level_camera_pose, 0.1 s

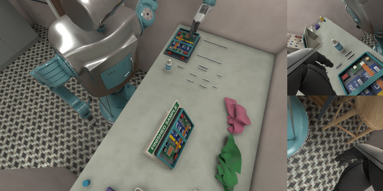R -417 962 292, -57 78 27, 57 61 -55, 96, tips 15 -12 123, 21 106 124, 4 106 125. L 283 565 700, -5 100 0, 48 2 88, 72, tips 15 12 123, 15 -106 123, 7 -43 74. Base. Camera 1544, -2 90 44, 100 2 0
R396740323443578527557561445096t500500500i500500500m500500500 L571641425495600500548502588072t500500500i500500500m500500500 B500500500

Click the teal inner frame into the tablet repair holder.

done
